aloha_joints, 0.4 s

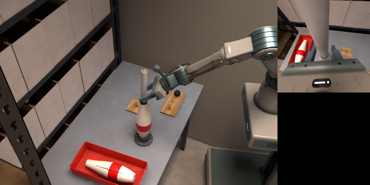R joints -52 37 -47 117 -30 -15 57, 659 103 338, 76 -3 -65, -4 -100 0, 53. Torso joints 560. Base. Camera 532 1065 1325, 11 -70 -71, -99 -15 -1
[-0.903, 0.646, -0.824, 2.047, -0.520, -0.260, 0.997, 0.48, 0.560, 0.000, 0.000, 0.000]

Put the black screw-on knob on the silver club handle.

[-0.990, 0.626, -0.899, 2.143, -0.495, -0.292, 0.968, 0.48, 0.560, 0.000, 0.000, 0.000]
